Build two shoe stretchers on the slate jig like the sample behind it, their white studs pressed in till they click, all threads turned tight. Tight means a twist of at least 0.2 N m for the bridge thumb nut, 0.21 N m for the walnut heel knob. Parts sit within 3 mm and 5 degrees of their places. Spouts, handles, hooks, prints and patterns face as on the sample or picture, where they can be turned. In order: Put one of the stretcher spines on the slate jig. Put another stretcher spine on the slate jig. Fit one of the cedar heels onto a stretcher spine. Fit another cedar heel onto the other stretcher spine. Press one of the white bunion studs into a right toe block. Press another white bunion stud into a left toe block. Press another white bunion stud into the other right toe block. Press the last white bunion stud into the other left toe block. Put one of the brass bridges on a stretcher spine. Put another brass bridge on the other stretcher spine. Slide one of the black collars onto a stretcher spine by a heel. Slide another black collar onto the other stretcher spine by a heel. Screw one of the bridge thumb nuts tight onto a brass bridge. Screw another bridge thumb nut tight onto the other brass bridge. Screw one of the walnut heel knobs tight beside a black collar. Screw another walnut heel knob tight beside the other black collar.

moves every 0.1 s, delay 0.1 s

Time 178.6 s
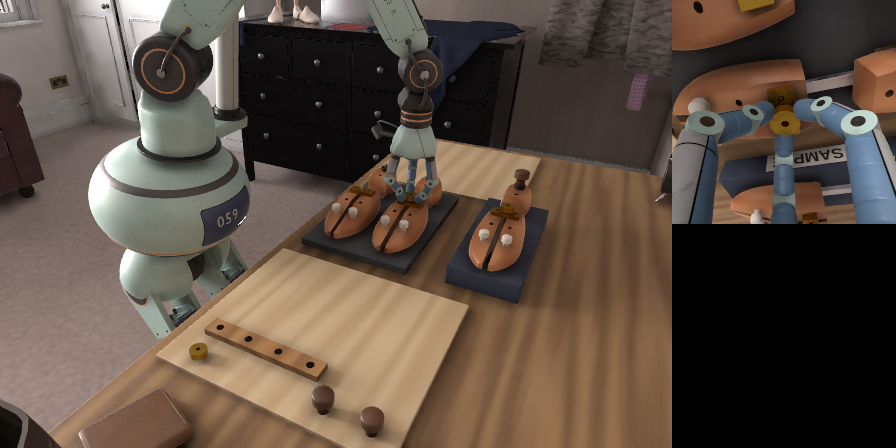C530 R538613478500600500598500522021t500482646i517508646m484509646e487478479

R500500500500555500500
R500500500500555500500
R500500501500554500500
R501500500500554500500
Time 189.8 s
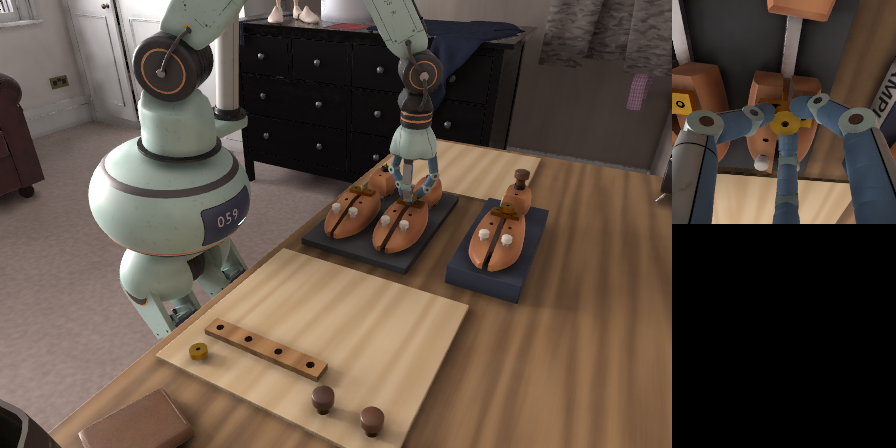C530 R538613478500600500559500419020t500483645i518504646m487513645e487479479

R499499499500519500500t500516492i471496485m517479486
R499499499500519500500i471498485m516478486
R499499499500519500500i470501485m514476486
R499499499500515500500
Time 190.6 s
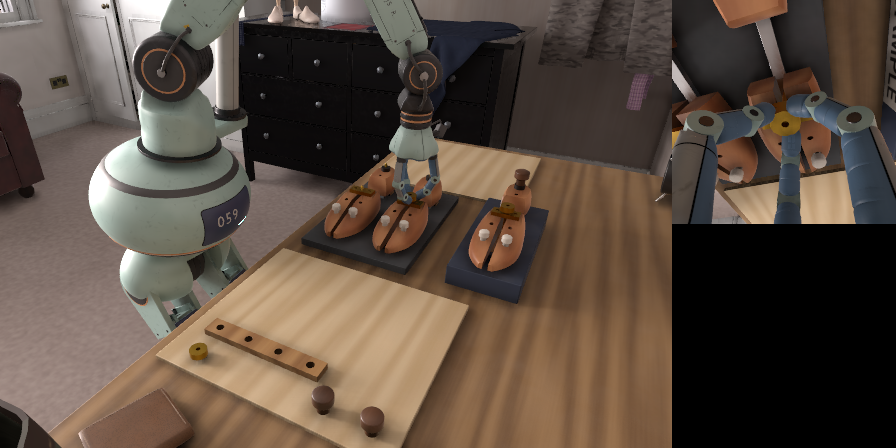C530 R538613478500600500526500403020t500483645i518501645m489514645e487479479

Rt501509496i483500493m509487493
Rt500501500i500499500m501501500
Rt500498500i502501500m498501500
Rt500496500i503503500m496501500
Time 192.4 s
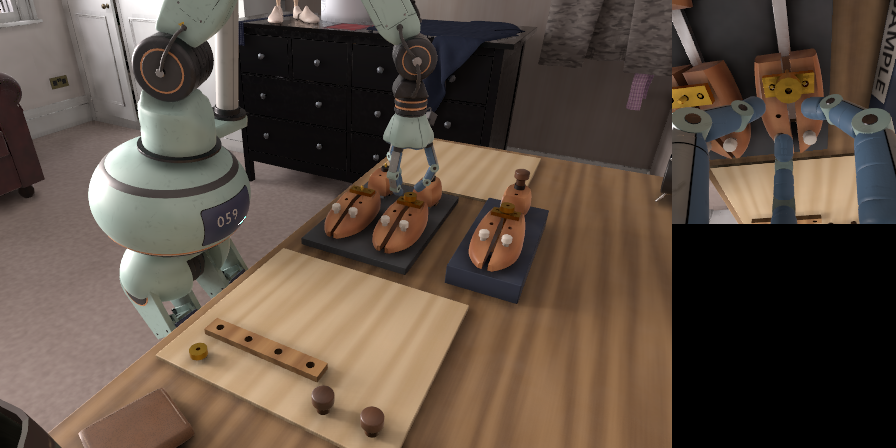C530 R533606474501600500543500410035t500474646i522513646m479512646e480473477

R475505473500483501500i503502501
R475505473500483500500t500499500
R475505473499483500500
R476504473499483500500
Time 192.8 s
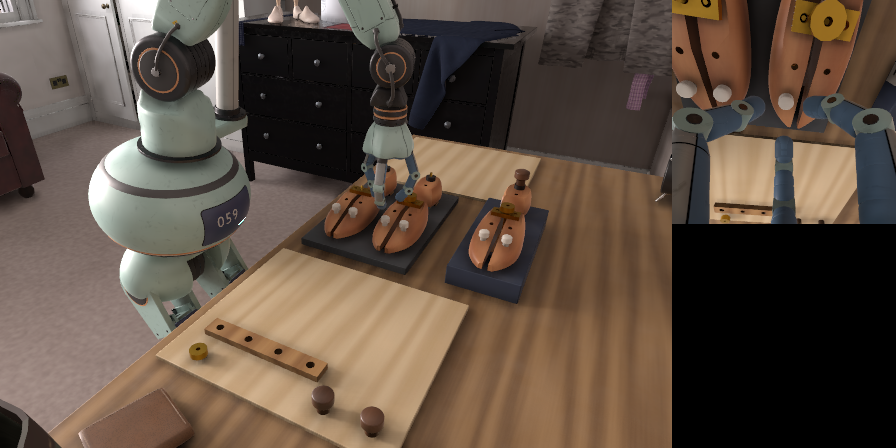C530 R522607462500600501565500424039t500473647i524514646m476514646e475470472

R476504474500483500500
R475505473500483501500
R475505473499483501500
R475505473499483500500
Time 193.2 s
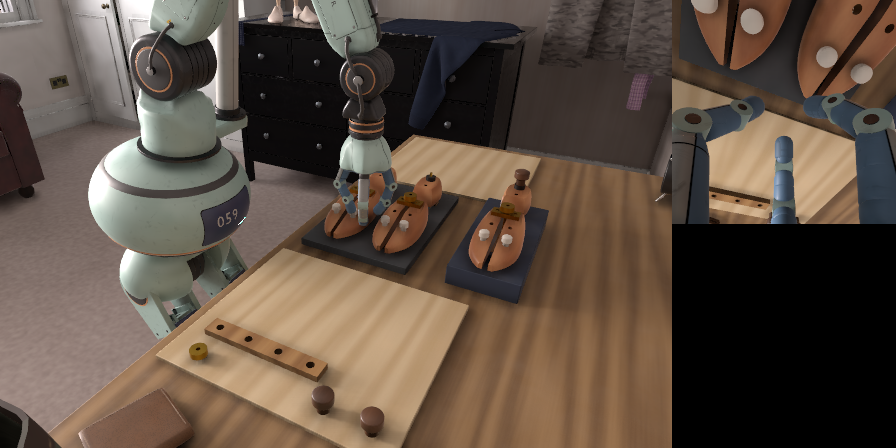C530 R511609450500600501582500443040t500472647i524514646m476514646e471469466

R476504474500483500500
R476504474500483501500
R475505473499483500500
R475505473499483500500
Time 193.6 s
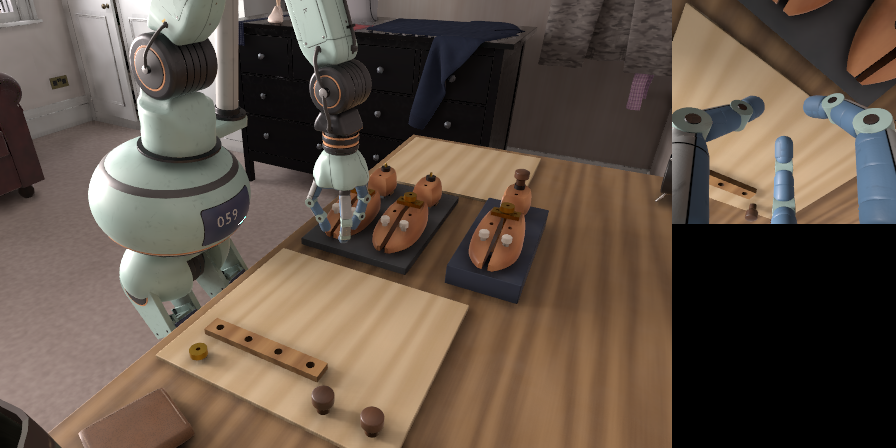C530 R501610440500600501593500463040t500472647i524514646m476514646e468469460

R476504474500483501500
R476505473500482501500
R476505473499483500500
R475504473499483500500
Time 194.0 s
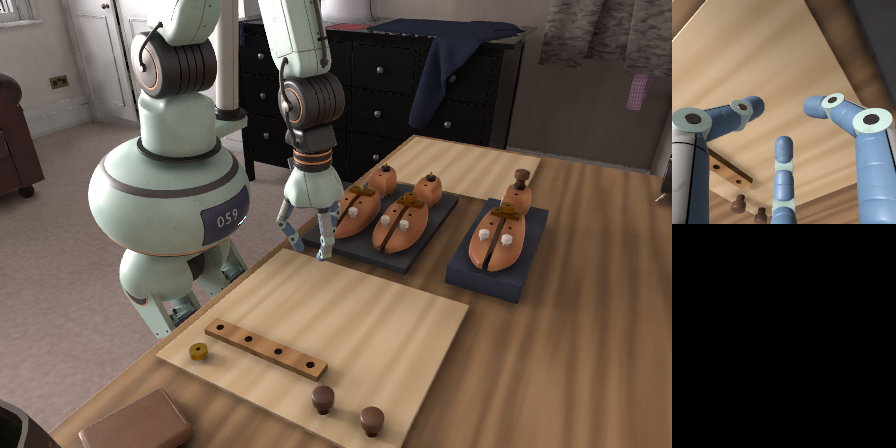C530 R488613427500600501600500492040t500472647i524514646m476514646e464470453

R475504474499483500500
R475505473499483500500
R476505473500483501500
R476504473500482501500
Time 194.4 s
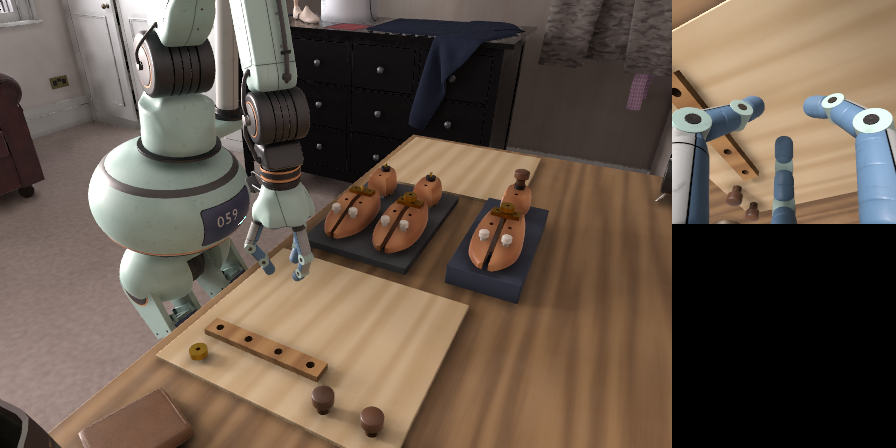C530 R477615415500600500598500518040t500472647i524514646m476514646e460472446

R475505473499482500500
R475505473499483500500
R474504473500483501500
R475504473499483500500
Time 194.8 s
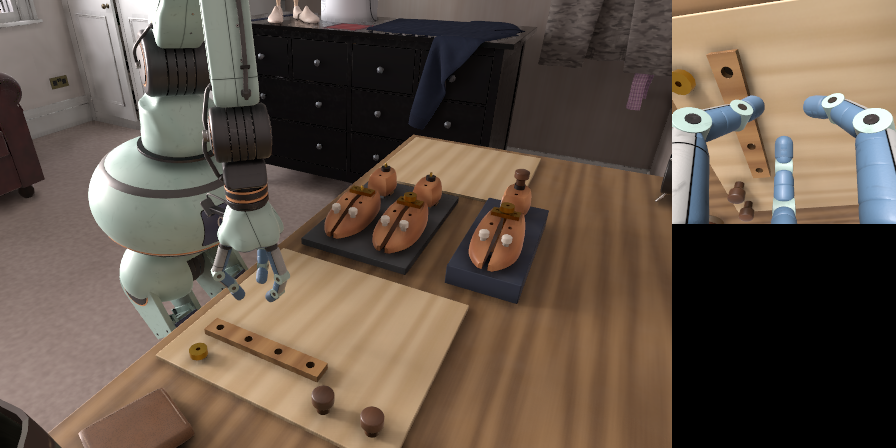C530 R466617404500600500590500543040t500472647i524514646m476514646e455474438

R476505474499483500500
R476504474500483501500
R478504477500483501500
R482504480499484500500
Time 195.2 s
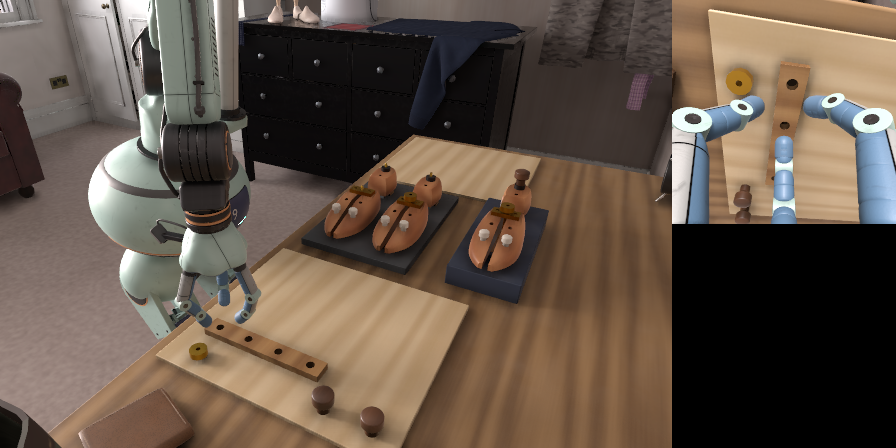C530 R454619392500600501576500565040t500472647i524514646m476514646e449478430

R486503484499487500500
R489502488499491500500
R493501494
R498500498
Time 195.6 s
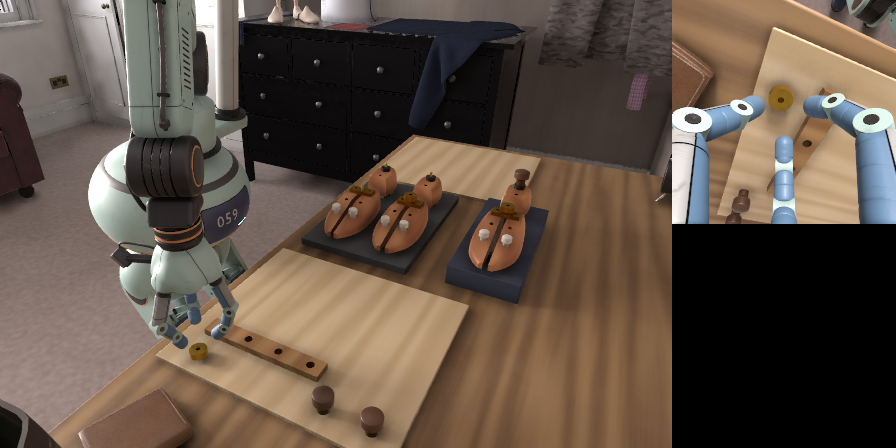C530 R447620385500600500561500579040t500472647i524514646m476514646e445480426

R500500500500500501500
hold
hold
R500509500
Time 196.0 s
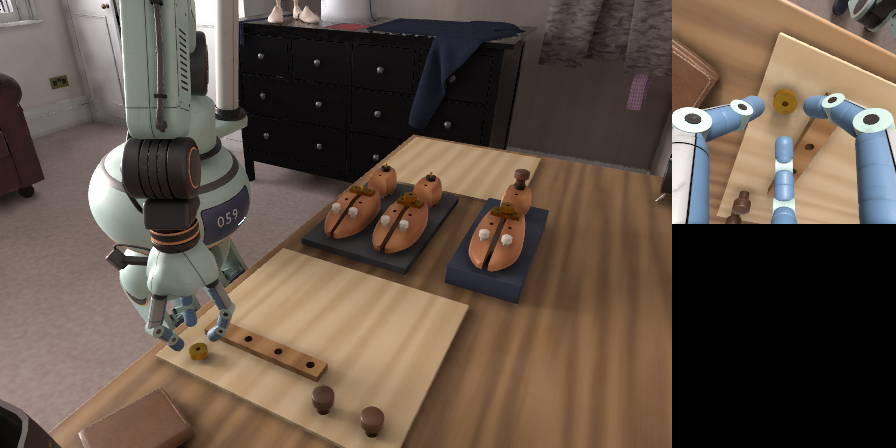C530 R447620384499600500561501579040t500472647i524514646m476514646e445480426

R500518500
R501520500
R500518500
R500510500
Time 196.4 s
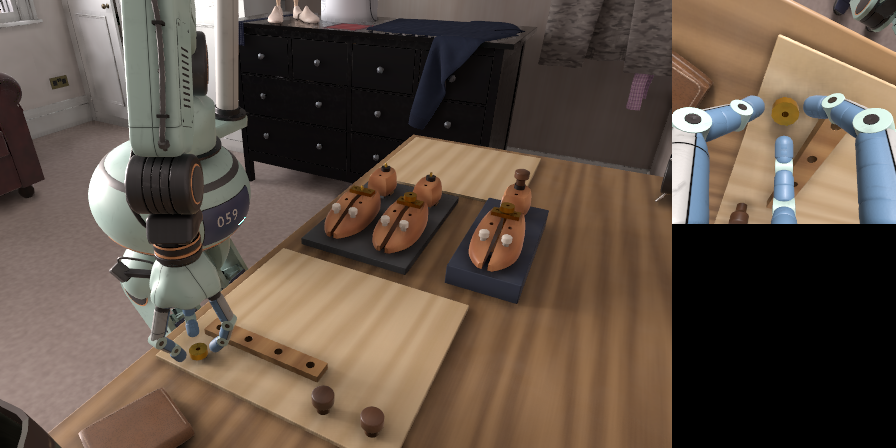C530 R447626384499600500561500579040t500472647i524514646m476514646e446484422

hold
R500500500
hold
Rt500505500i496498500m504498500
hold
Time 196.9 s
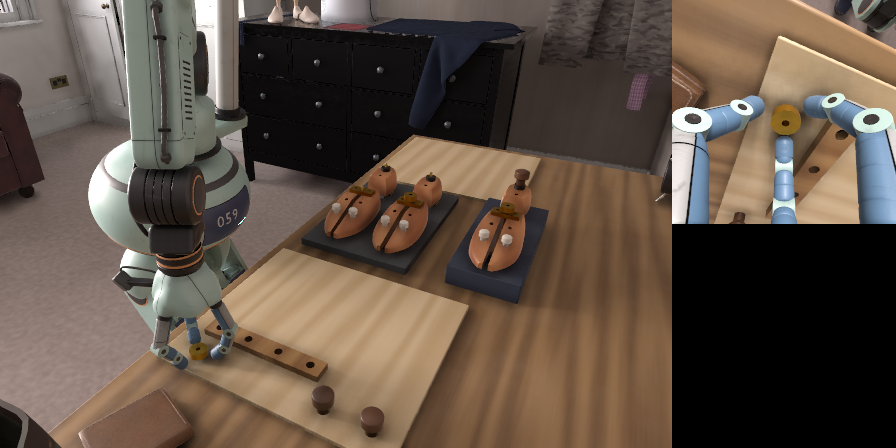C530 R447629384499600500561501579040t500472647i524514646m476514646e446486420

Rt500505500i496498500m504498500
Rt500505500i496498500m504497500
Rt500505500i496498500m504497500
Rt500505500i496498500m504497500
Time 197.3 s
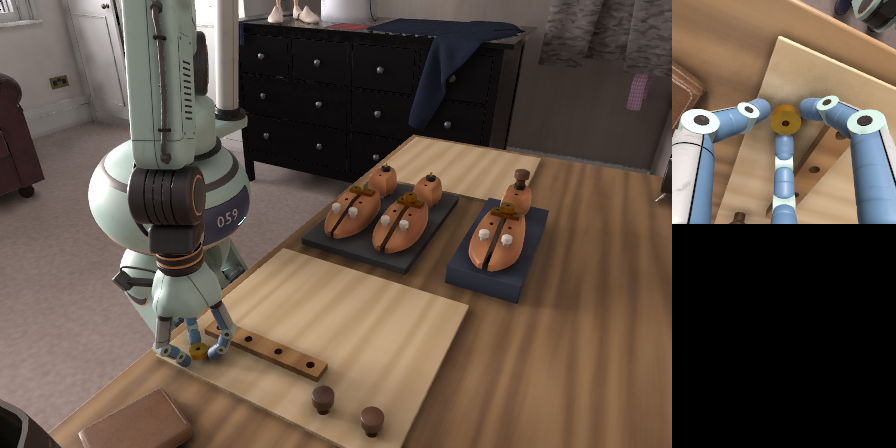C530 R447629384499600500561501579029t500479647i520512646m480511647e446486420

Rt500505500i496497500m504498500
Rt500502499i498498499m502499499
Rt500504498i494496497m507496497
Rt500506496i491495495m509495495
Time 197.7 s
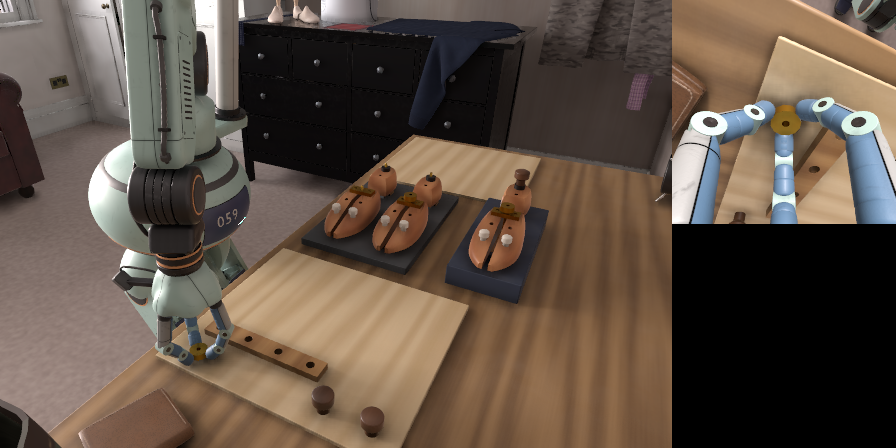C530 R447629384499600500561501579023t500482647i517510647m483510647e446486420

R500498500500499500500t500506497i492496496
R500490501500495500500
R502482504500491500500
R508480513500487500500
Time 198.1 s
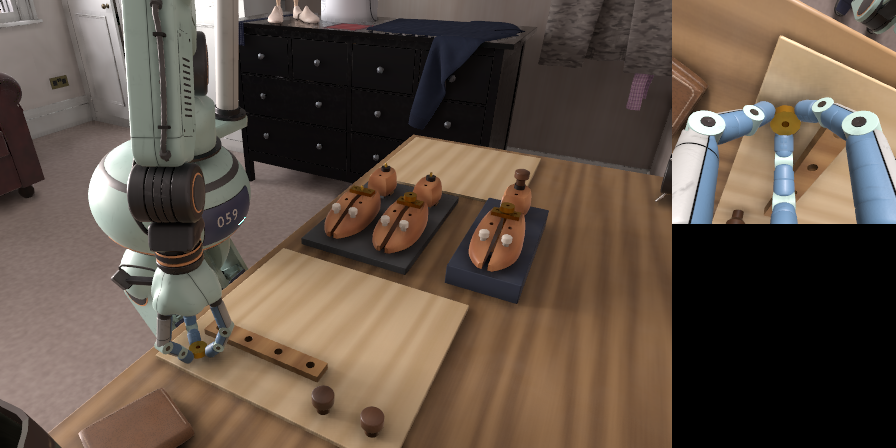C530 R447627384499600500558501581021t500483646i517510646m483509646e446485422

R514482523500484500500
R516488528501483500500
R518493531501483500500
R518495531501483500500
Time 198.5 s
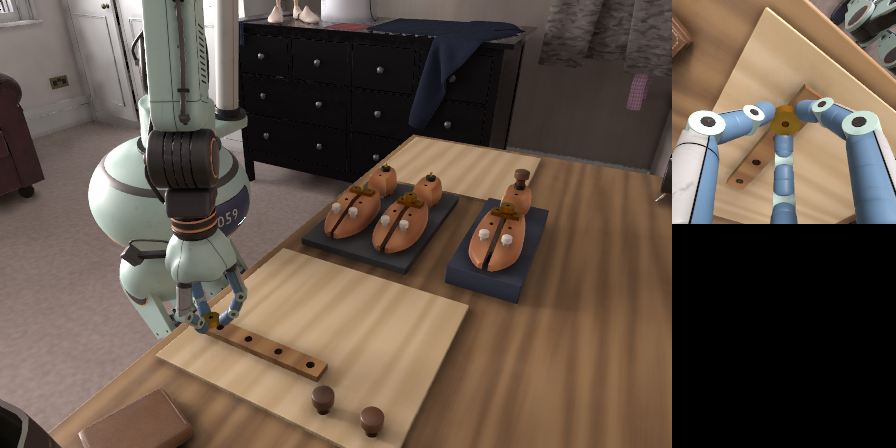C530 R452620393499600500539501592021t500483646i517510646m483509646e448478430

R518496530500483500500
R519496531500483499500
R519495531501483499500
R518495531501483500500
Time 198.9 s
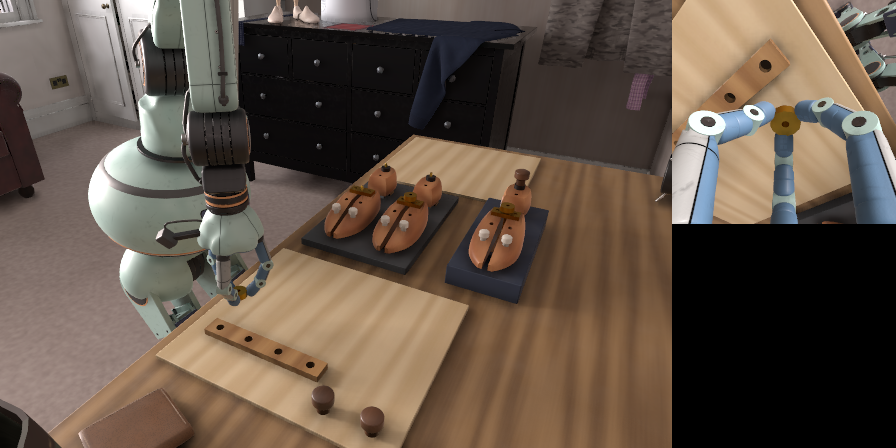C530 R461618406499600499513501599021t500483646i517510646m483509646e453474438

R518496531500483500500
R518496531500483500500
R518495530501483500500
R518495530501483500500
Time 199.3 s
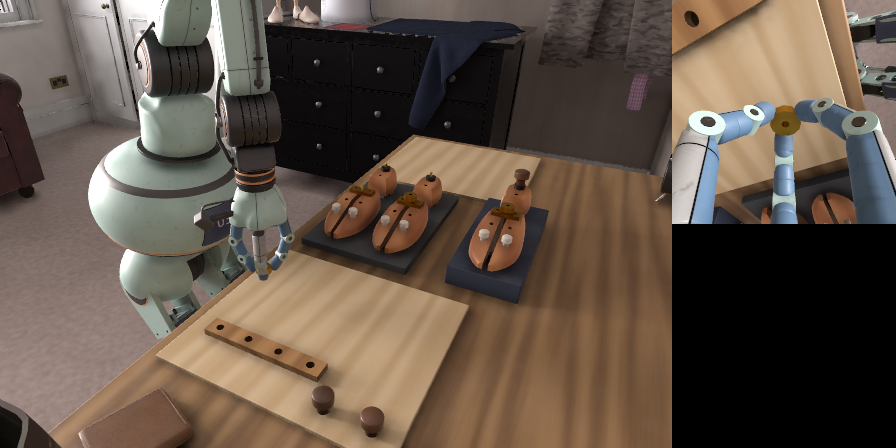C530 R469616420499600499487501599021t500483646i517510646m483509646e458470446

R519495531501483499500
R519495531500483499500
R518495530500484500500
R518495531501483500500
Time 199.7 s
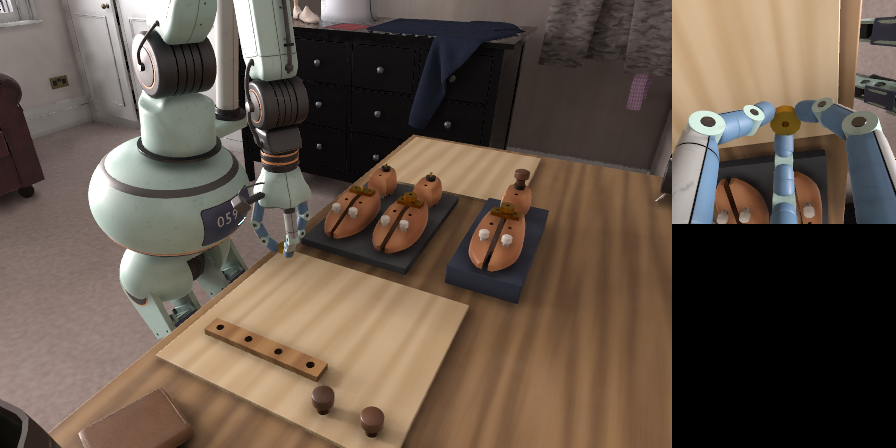C530 R477614433500600499461500592021t500483646i517510646m483509646e461468455

R518495531501483500500
R518495530501483500500
R518496530501484500500
R519496531500484499500i492497497m507495497
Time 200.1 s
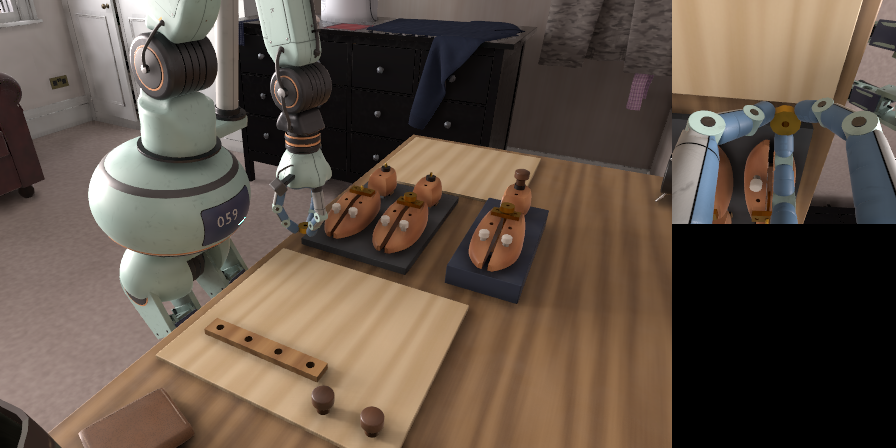C530 R486612447499600500439500579021t500483646i517510646m483509646e463466463

R519495531500483499500
R518495530501483500500
R518495530501483500500
R518495531501483500500
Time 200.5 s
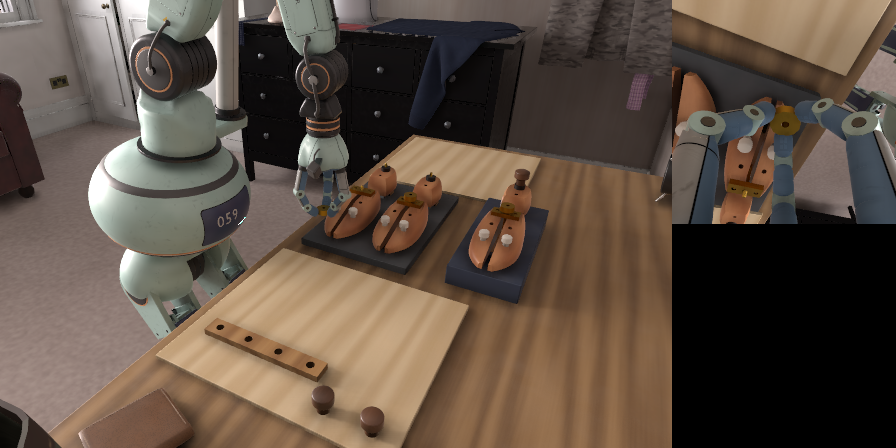C530 R494610460500600499421500561022t500483646i516510646m483509647e465465470

R518496531501483500500
R518496531501483499500
R518495531500483499500
R518495530500484500500m509496496
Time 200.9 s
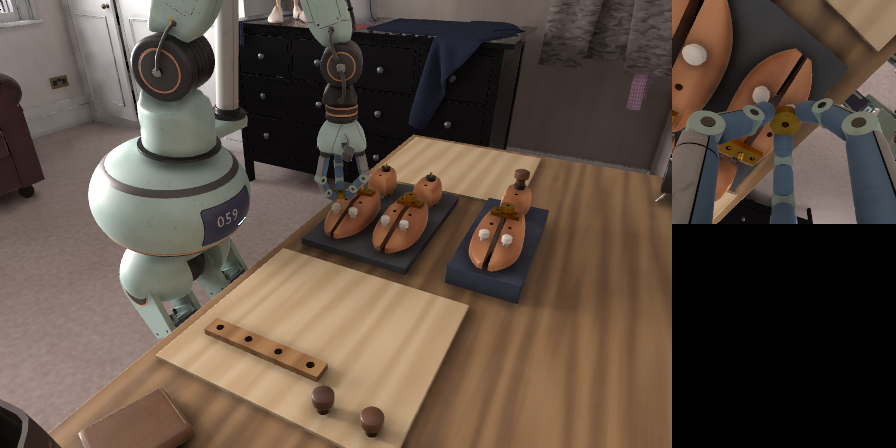C530 R503608474500600500407500537022t500483646i516510646m483509647e467465477

R518496530501483500500
R518496529501483500500
R515497525501484500500
R510503517501487500500
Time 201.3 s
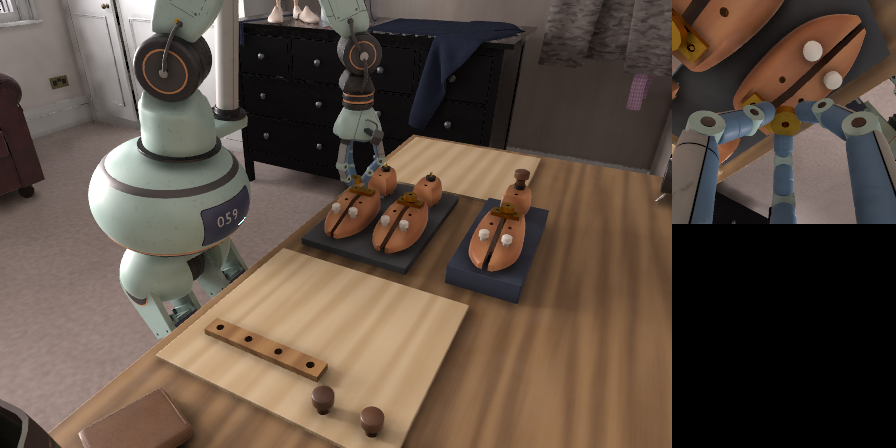C530 R511606487500600499401500513022t500483646i516510646m483509647e470466483

R505509509500492500500
R502507503500496499500
hold
hold
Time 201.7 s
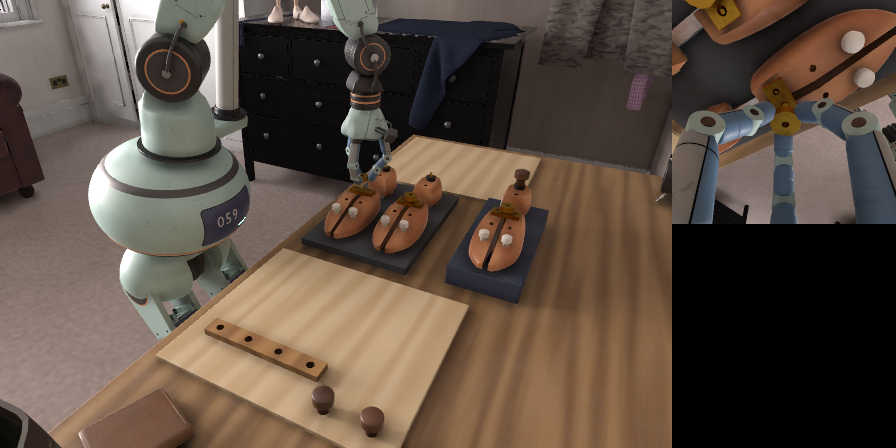C530 R514608492500600499400500499022t500483646i516510646m483509647e473468485

R501502499
R501505499
R500506500
R500506500
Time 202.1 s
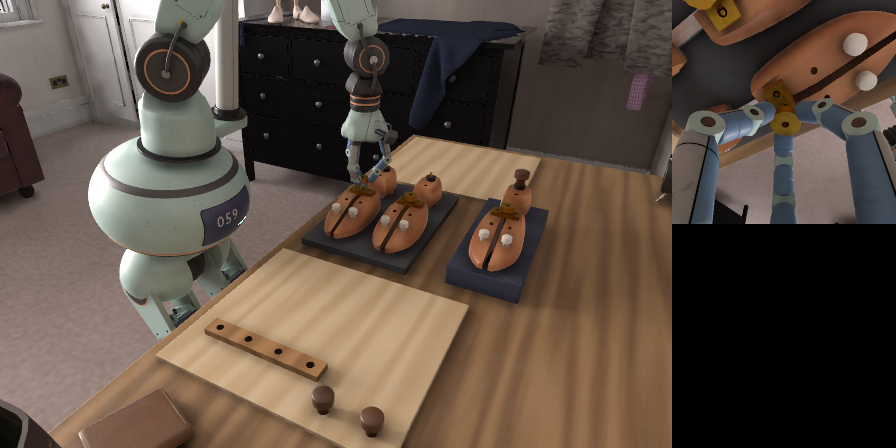C530 R514609492500600500400500498022t500483646i516510646m483509647e474468485

R500506500
R500505500
R500503500
hold
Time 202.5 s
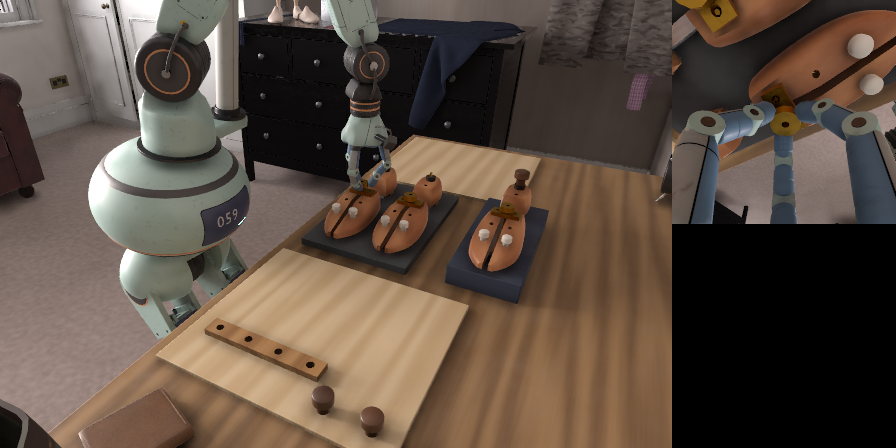C530 R514612492500600500400500498021t500483646i516510646m483509647e477470485

hold
R500501499500523500500
R500501499500546500500t500505498i493495496
R499501499500554500500
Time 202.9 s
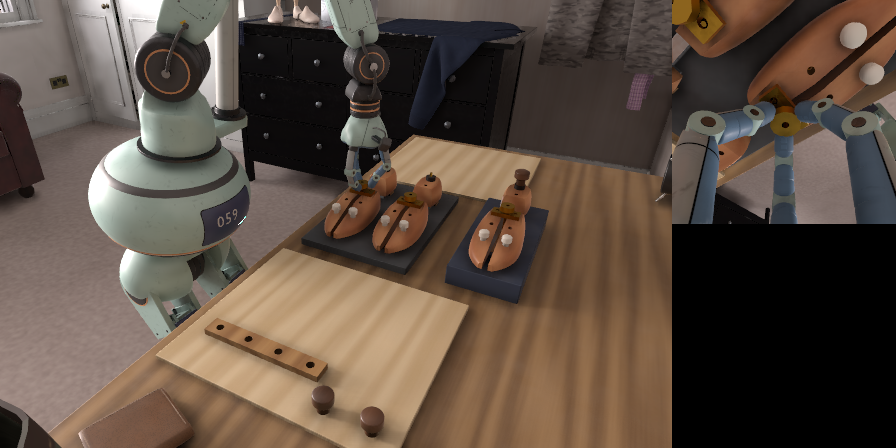C530 R514612492500600500403500522021t500483646i516510646m483510646e477470485

R499501499500554500500
R499501499500554500500
R499501499500555500500i492498497
R499500499500555500500
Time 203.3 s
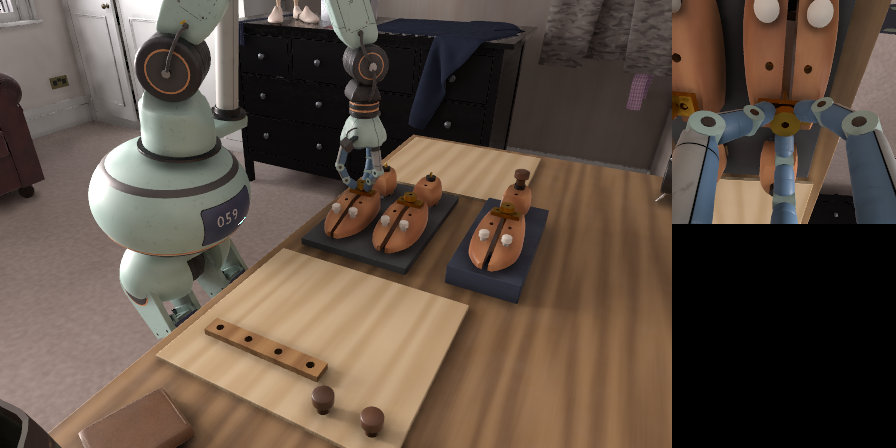C530 R514612491500600500450500587021t500483646i517509646m483510646e477470485

R499500500500555500500
R499501500500555500500
R499501500500555500500
R499501501500555500500
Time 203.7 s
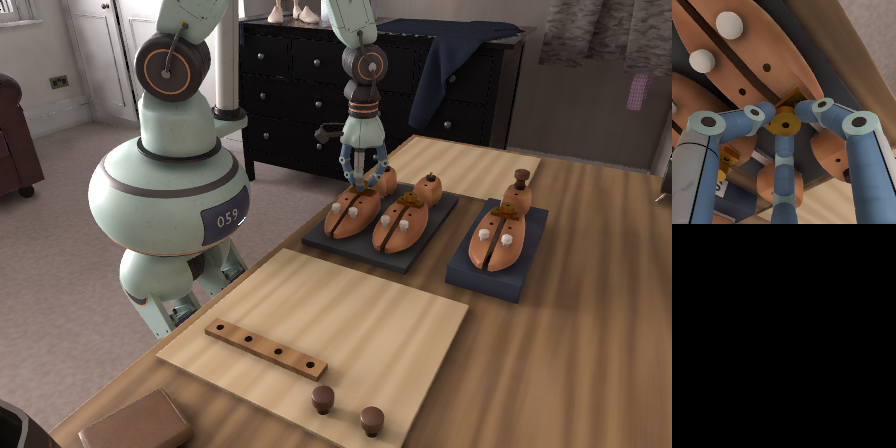C530 R513612491500600500532500595021t500483646i516510646m483510646e476470485

R499501501500554500500m508494496
R500501501501554500500
R500501501501554500500
R500501501500556500500
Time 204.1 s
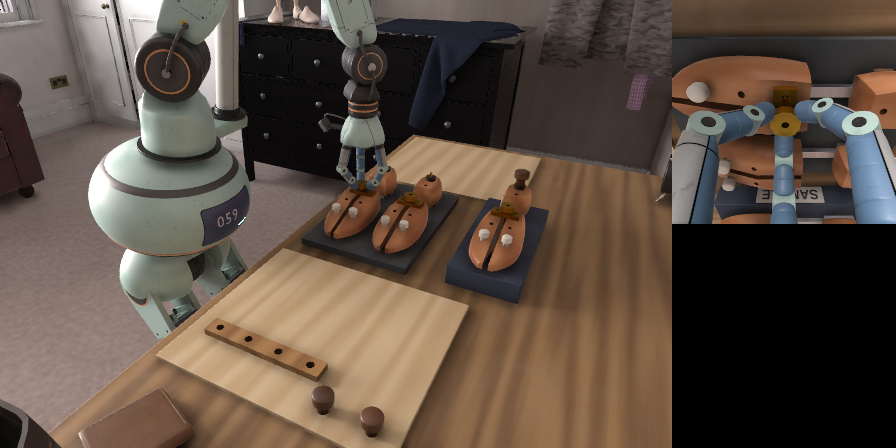C530 R513612492500600500591500541021t500483646i516510646m483510646e476470485

R500501501500555500500
R501500501500555500500
R501500501500555500500
R501501501500555500500
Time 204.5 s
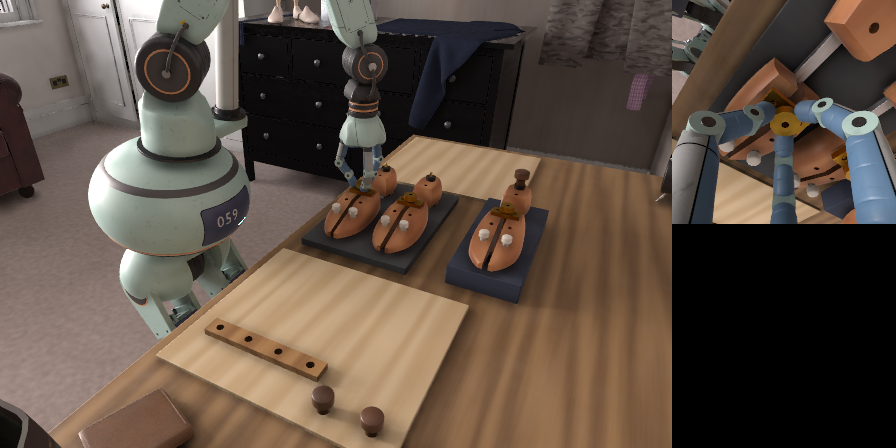C530 R513612492500600500591500460021t500483646i516510646m483510646e477470485

R501501500500555500500
R501501500500555500500
R501501500500555500500
R501500500500555499500
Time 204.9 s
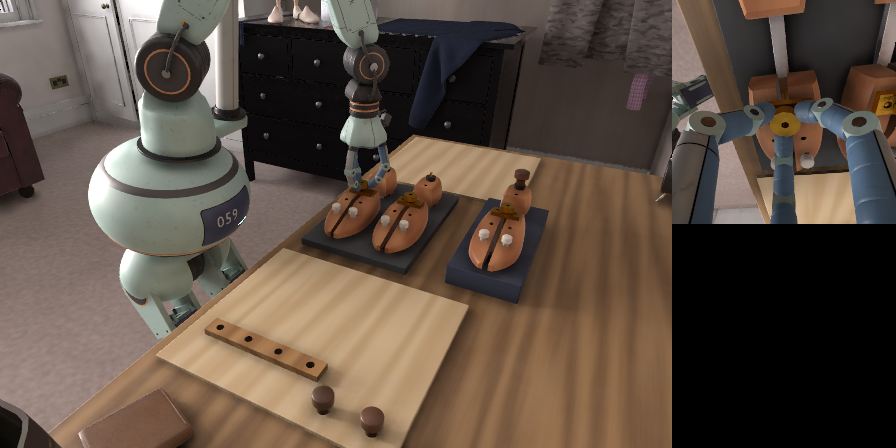C530 R514612492500600500531500405021t500483646i516510646m483510646e477470485

R501500500500554499500
R501501500500555500500
R501501499500555500500
R501501499500554500500
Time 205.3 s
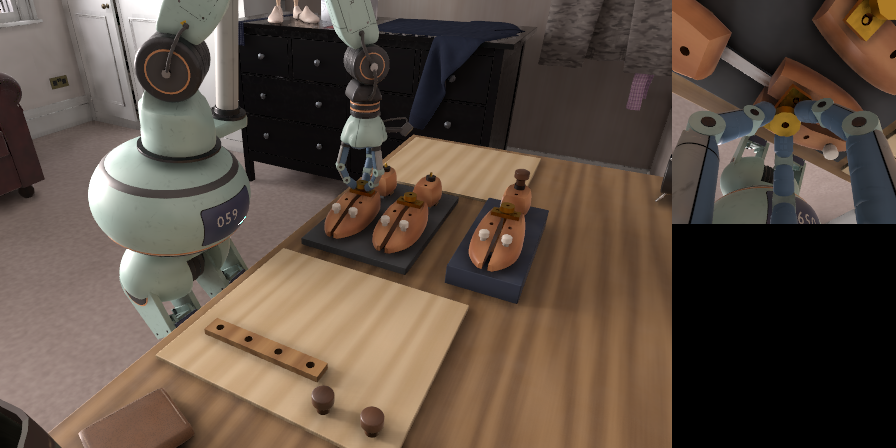C530 R514612492500600500451500413021t500483646i516510646m483510646e477470485

R501501499500552500500
R501500499500532500500
R500500500500510499500
R500501500
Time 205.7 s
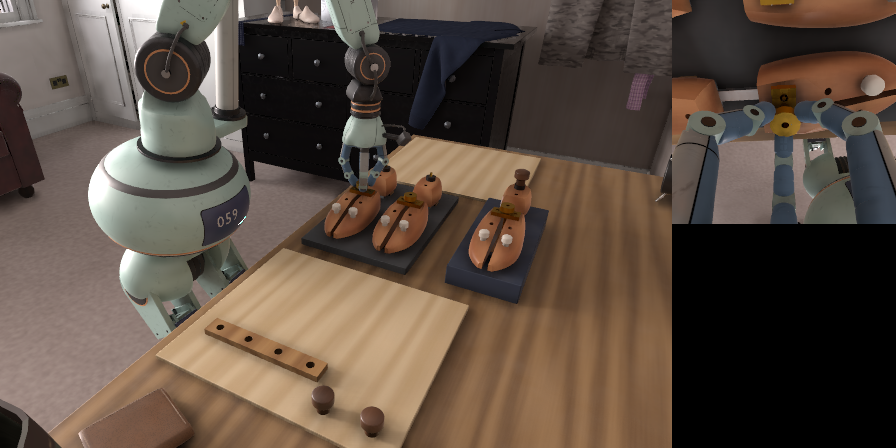C530 R514612492500600500411500455021t500483646i516510646m483510646e477470485

R500501500500500500500t500503499i494499498m507494496
hold
Ri495499498m506496497
R501501500500498500500t500501499i498499499m502499499
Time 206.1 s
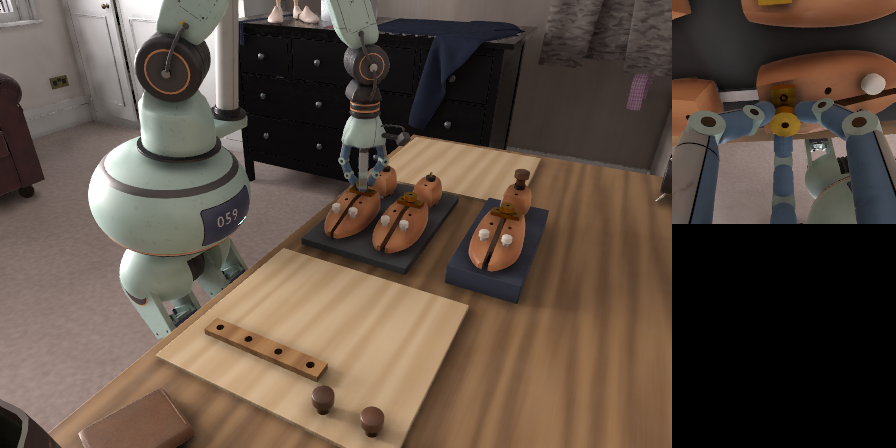C530 R514612492500600500410500456022t500483646i516510646m483509646e477470485

R501501500500493500500t500499500i501500500m499501500
R500500500500475500500t500497500i503501500m498502500
R500500501500458500500t500495500i505502500m496502500
R499500501500451500500t500493500m496503500
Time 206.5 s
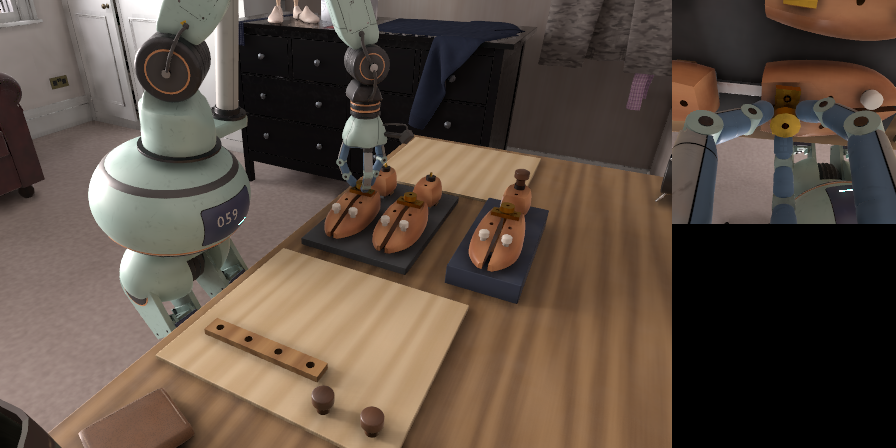C530 R514612492500600500425500434026t500480646i518511646m480511646e477470485

R499500500500448500500
R499500500500450500500i502501500m499501500
R499500500500450500500
R499500500500449500500
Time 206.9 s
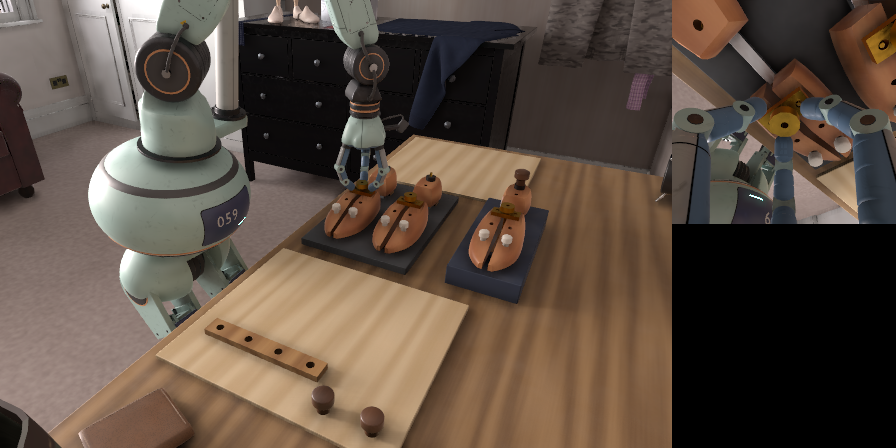C530 R514612492500600500493500400036t500474646i522513646m477513646e477470485

R500500500500449500500
R500500500500449500500
R499500500500449500500
R499500500500450500500
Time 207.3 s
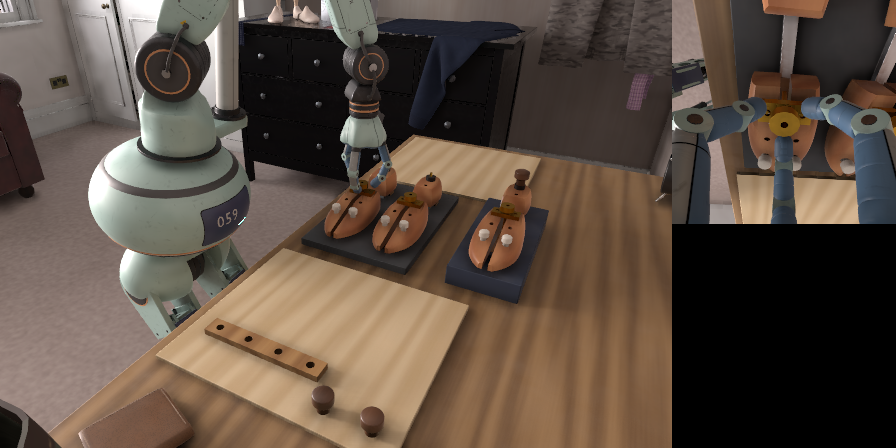C530 R513612492500600500566500425036t500474646i522513646m477513646e477470485

R500500500500450500500
R500500499500449500500
R500500499500449500500
R500500499500449500500
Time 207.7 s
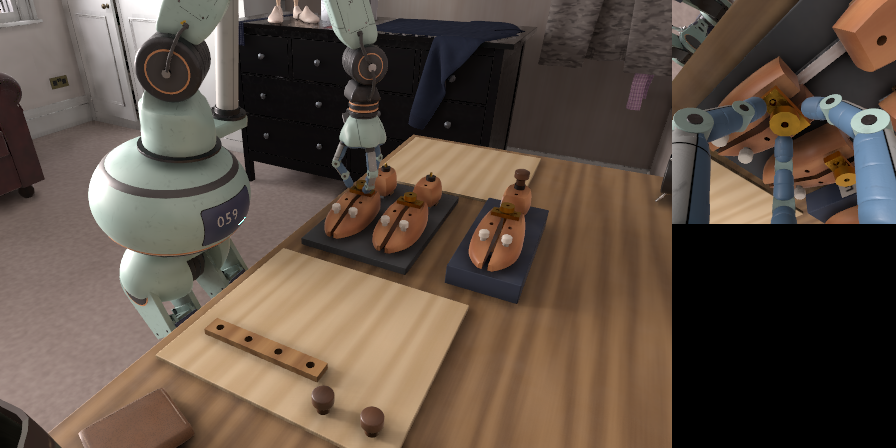C530 R513612492500600500600500492036t500474646i522513646m477513646e477470485

R500500499500450500500
R500500499500449500500
R500500500499450500500
R501500500499450500500
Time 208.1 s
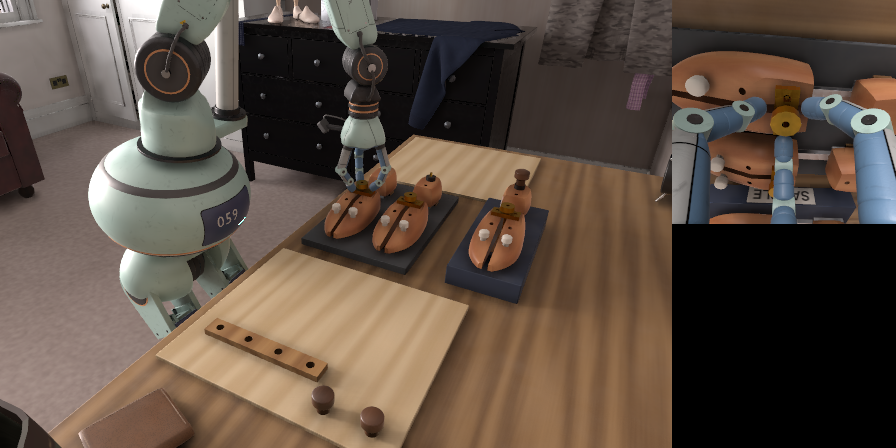C530 R513612491500600500576500565036t500474646i522513646m477513646e477470485

R501500500500449500500
R500500499500448500500
R500500500500449500500
R501500500500449500500
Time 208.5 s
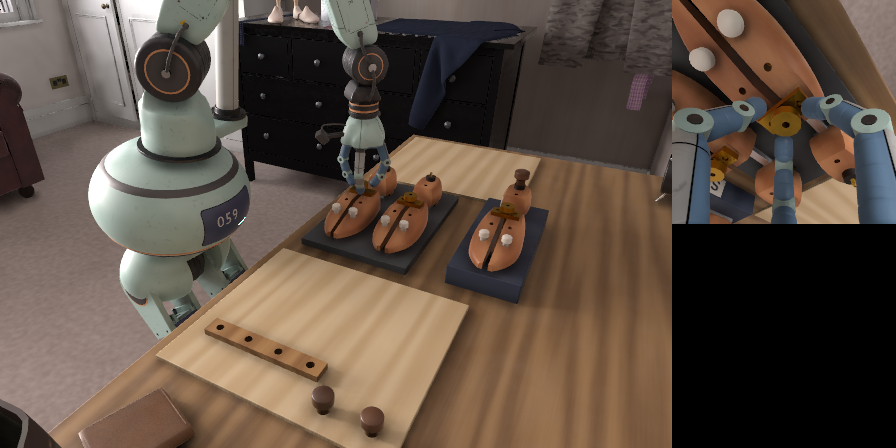C530 R513612491500600500509500600036t500474646i522513646m477513646e477470485

R501500500500449500500
R500500500500449500500
R500499500500448500500
R500499501500449500500
